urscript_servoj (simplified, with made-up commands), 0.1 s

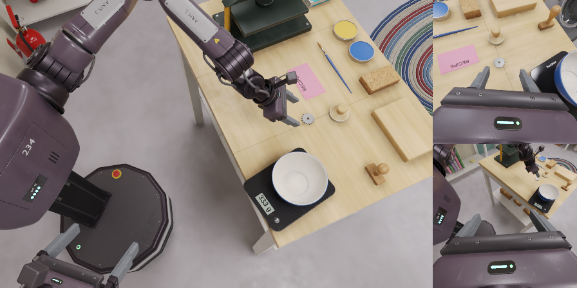R joints 102 64 -59 121 -66 46 -100, 378 -72 347, -1 78 -62, 99 8 9, 110. L joints -50 117 35 98 -41 -19 -43, 626 439 88, 65 23 -73, 33 -94 -1, 66. Torso joints 673. Camera 604 -41 935, -17 33 -93, 93 37 -4
right: servoj([1.7740, 1.1161, -1.0211, 2.1056, -1.1510, 0.8035, -1.7461])
right: rq_move(0)
left: servoj([-0.8763, 2.0481, 0.6180, 1.7080, -0.7206, -0.3286, -0.7472])
left: rq_move(101)
set_torso([0.673])

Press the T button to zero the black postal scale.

right: servoj([1.7728, 1.1171, -1.0214, 2.1062, -1.1504, 0.8034, -1.7470])
left: servoj([-0.9208, 2.0767, 0.5897, 1.6454, -0.6758, -0.3196, -0.7111])
